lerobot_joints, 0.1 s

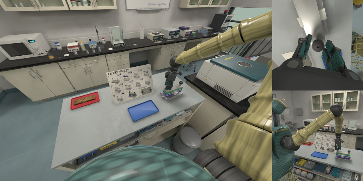R joints 147 42 5 111 -56 -48 -43, 658 -446 149, 0 0 -100, -92 39 0, 46. Torso joints 685. Base. Head -14 44. Camera 130 -21 687, 70 -17 -70, -24 -97 0
{"j1.pos": 147.4, "j2.pos": 42.0, "j3.pos": 5.3, "j4.pos": 110.6, "j5.pos": -55.8, "j6.pos": -47.8, "j7.pos": -43.0, "grip.pos": 41, "t1.pos": 684.5, "forward.pos": 0.0, "left.pos": 0.0, "turn_left.pos": 0.0, "pan.pos": -13.8, "tilt.pos": 44.0}

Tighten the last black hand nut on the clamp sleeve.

{"j1.pos": 146.6, "j2.pos": 46.5, "j3.pos": 9.2, "j4.pos": 110.6, "j5.pos": -61.0, "j6.pos": -51.9, "j7.pos": -66.2, "grip.pos": 41, "t1.pos": 684.1, "forward.pos": 0.0, "left.pos": 0.0, "turn_left.pos": 0.0, "pan.pos": -13.8, "tilt.pos": 44.0}
